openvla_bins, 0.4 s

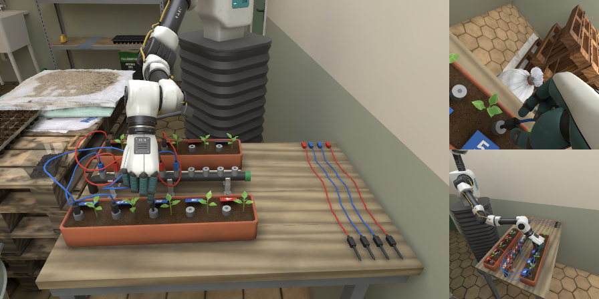R -172 102 691, -10 86 50, 19 51 -84, 8, tips 15 31 124, 16 64 126, 6 43 74, -10 41 65, -22 40 58. Base. Camera 586, 1 -85 -53

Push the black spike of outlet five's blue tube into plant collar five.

128 127 127 132 133 119 19 128 128 128 129 127 128 128 128 129 128 127 129 128 127 130 128 128 128
